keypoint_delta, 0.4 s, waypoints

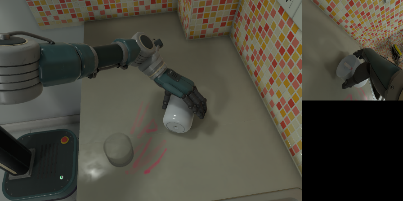R 78 587 376, 12 93 -34, 93 -23 -29, 96, tips 15 -12 123, 21 106 124, 3 106 125, -13 107 122, -28 104 102. Camera 633, -3 82 57, 100 3 0

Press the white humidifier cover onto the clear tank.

R489499418519491644523514642t500500500m500501501l500500500
